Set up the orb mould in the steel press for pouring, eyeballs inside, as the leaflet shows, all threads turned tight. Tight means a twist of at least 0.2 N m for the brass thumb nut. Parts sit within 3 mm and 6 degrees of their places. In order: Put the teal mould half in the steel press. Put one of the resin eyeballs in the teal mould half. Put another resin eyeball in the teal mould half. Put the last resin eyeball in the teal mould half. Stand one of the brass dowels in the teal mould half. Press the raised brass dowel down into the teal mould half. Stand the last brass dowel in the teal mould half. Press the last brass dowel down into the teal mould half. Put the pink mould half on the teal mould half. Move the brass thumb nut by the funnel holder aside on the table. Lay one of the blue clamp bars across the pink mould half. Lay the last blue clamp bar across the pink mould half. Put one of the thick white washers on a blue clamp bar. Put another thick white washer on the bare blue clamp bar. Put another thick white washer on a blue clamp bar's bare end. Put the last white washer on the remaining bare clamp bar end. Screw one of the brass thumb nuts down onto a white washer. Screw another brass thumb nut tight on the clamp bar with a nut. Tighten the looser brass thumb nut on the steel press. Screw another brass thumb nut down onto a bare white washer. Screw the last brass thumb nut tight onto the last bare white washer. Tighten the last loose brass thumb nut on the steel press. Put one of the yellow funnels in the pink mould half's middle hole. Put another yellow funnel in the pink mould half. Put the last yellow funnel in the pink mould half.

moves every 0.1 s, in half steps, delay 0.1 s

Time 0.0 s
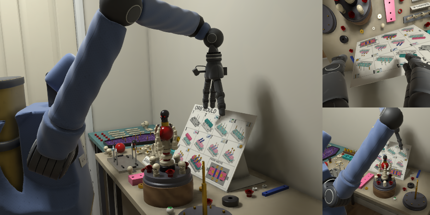C509 R550554579500600500489500599152t500408677i515590678m485590678e471465498

R498498502
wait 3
Re509498495
hold
Re511492494
Re511492492
Re514490490
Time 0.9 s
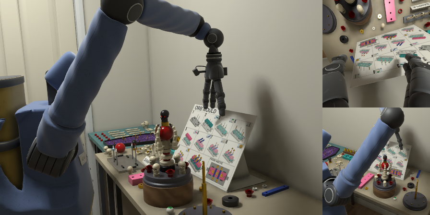C509 R550553579500600500489500599152t500408677i515590678m485590678e473463497

R496500501e514492490
Re513490492
Re516490490
Re518488491
Re518486489
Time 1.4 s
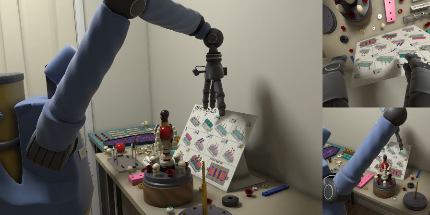C509 R550554579500600500489500599152t500408677i515590678m485590678e475461495

Re518486489
Re518486489
Re520484489
Re522482489
Re522480489
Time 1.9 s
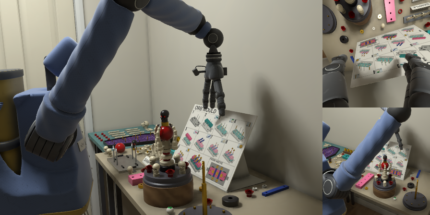C509 R550554579500600500489500599152t500408677i515590678m485590678e480455492

Re522480489
Re522480489
Re522480489
Re522480489
Re522480489
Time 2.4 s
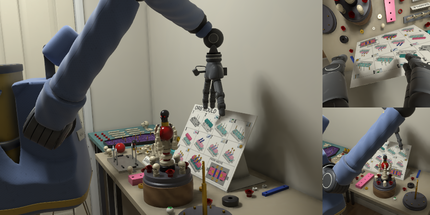C509 R550554579500600500489500599152t500408677i515590678m485590678e483450491

R495498503e522480491
R495498503e521480493
Re521480493
Re521482493
Re521482493
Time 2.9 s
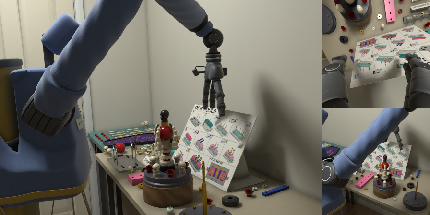C509 R550554579500600500489500599152t500408677i515590678m485590678e488443489

Re521482493
Re521480493
Re521480495
Re521482495
Re521482495
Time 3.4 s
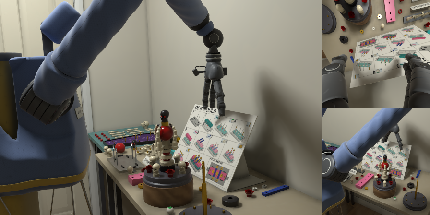C509 R550554579500600500489500599152t500408677i515590678m485590678e493437489

R498496502e521480495
Re521480497
Re521482497
Re521482497
Re521482497
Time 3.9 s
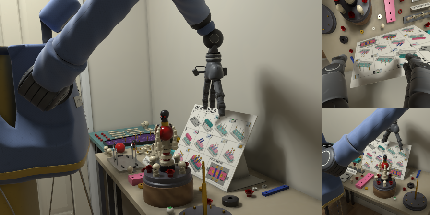C509 R550554579500600500489500599152t500408677i515590678m485590678e498431488

Re521482497
Re520482499
R496496501e520482499
Re520482499
Re520482499
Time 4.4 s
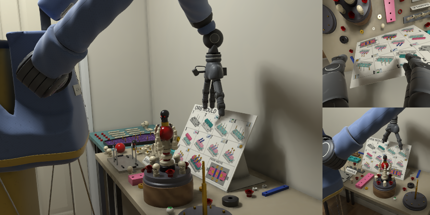C509 R550554579500600500489500599152t500408677i515590678m485590678e503425489

Re520484501
Re520484501
Re520484501
Re520484501
R495496503e520484501
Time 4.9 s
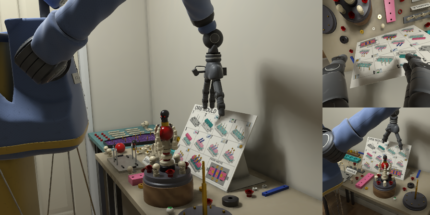C509 R550554579500600500489500599152t500408677i515590678m485590678e508420490

Re518486501
Re516490500
Re512490500
Re512492500
Re512494500
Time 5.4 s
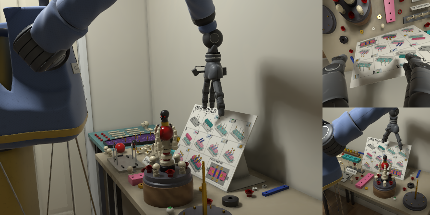C509 R550554580500600500489500599152t500408677i515590678m485590678e512415491

R498496502e510494500
Re510494500
Re508496499
Re508496499
hold
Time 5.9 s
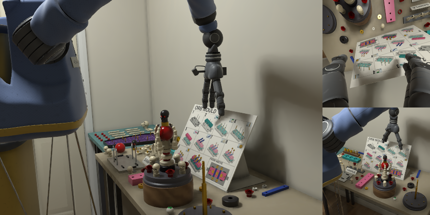C509 R550554579500600500489500599152t500408677i515590678m485590678e514412492

Re507500497
hold
R498494502
hold
hold
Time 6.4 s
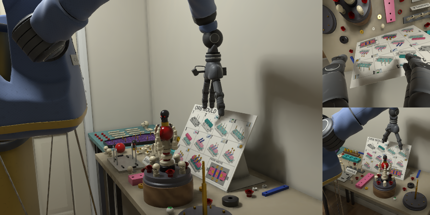C509 R550554579500600500489500599152t500408677i515590678m485590678e515412492

hold
hold
R498492502e504496499
R498478502e504482499
R497460504e502466498
R495450503e501460496
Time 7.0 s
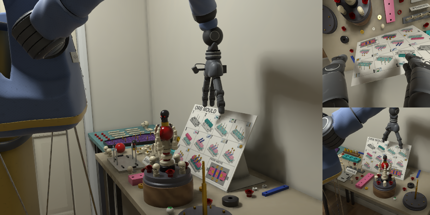C509 R550551579500600500489500599152t500408677i515590678m485590678e515409492

R495446503e499458496
R498450502e501462496
R498462502e504466499
R498478502e506478501
hold
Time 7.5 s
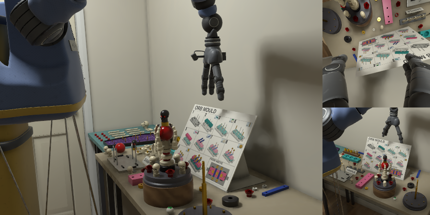C509 R550539579500600500489500599152t500408677i515590678m485590678e515397492

hold
hold
R498494502
hold
B495500507
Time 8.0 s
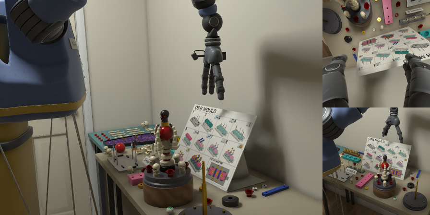C509 R550539579500600500489500599152t500408677i515590678m485590678e515397492

B484498522
B472496539
B462495553
B456494561
B456494561
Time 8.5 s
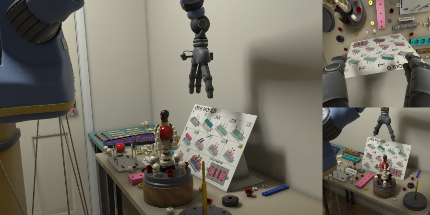C509 R534539601500600500474500597152t500408677i515590678m485590678e513396509

B462495552
B473496538
B487498519
hold
hold
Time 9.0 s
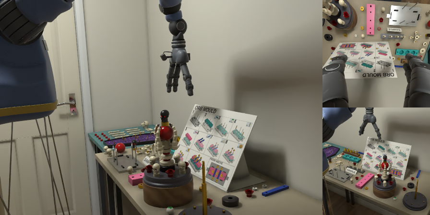C509 R521539616500600500463500593152t500408677i515590678m485590678e510397523

hold
hold
hold
hold
hold
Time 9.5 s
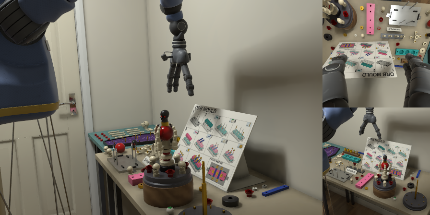C509 R520539616501600500463500593152t500408677i515590678m485590678e510396522

hold
hold
hold
E495502
E477509
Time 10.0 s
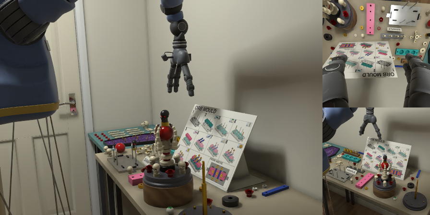C509 R521539616500600500463500593152t500408677i515590678m485590678e510397522

E454519
E439525
E446522
hold
hold
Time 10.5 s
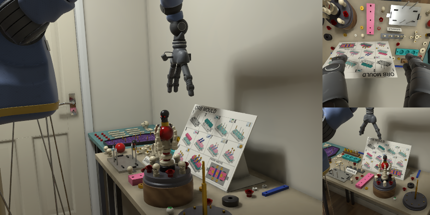C509 R521539616500600500464500593152t500408677i515590678m485590678e510397522

hold
hold
hold
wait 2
R494494511t500508500i500492500m500492500e508512503
R492492527t500512500i500488500m500488500e513520510
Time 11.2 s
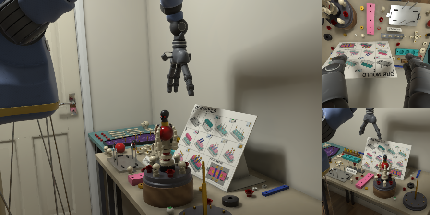C509 R520539616500600500464500593152t500408677i515590678m485590678e510397522

R488498553t500511500i500489500m500489500e521534534
R482508576t500509499i500490499m500490499
R478522592t500507500i500489500m500489500
R477534598t500506500i500489500m500489500
R475546595500496500500t500506500i500488500m500488500e511538597
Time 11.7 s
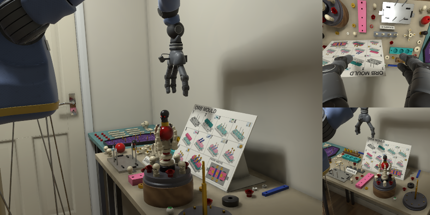C509 R517542633500600500463500593125t500424677i515571678m485571678e514403535

R476554587502488500500t500507500i500489500m500489500e507540596
R479562586502468498500t500507500i500489500m500489500e503540596
R479566582502448498500t500508500i500489500m500489500e499540595
R480570580502438500500t500508500i500488500m500488500e493540596
R482570580502436500500t500509500i500488500m500488500
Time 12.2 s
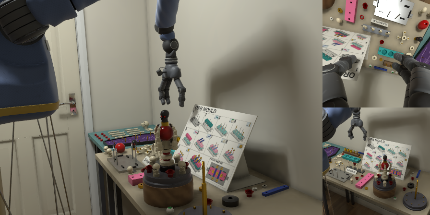C509 R512560659500600499435500576095t500436677i515553678m485553678e514414568

R482570580502436498500t500509500i500495500m500495500
R482568580502438498500t500509500i500495500m500495500e493562584
R480568580502438498500t500509500e494574578
R480570580502436498500t500509500e485566583
R481568582502436498500t500503499i500496499m500496499e482568580
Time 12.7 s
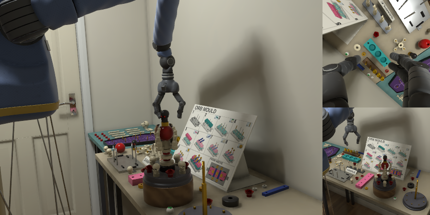C509 R508577678500600499406500533076t500448677i515546678m485546678e511426587

R481564584502436498500t500514498i500487498m500487498e482578574
R480568576502438498500t500503500i500498500m500498500e489596561
R484568564502444498500i500503500m500503500e492606549
R489566547502452500500i500507501m500507501e494596536
R494558527502462498500e497578522
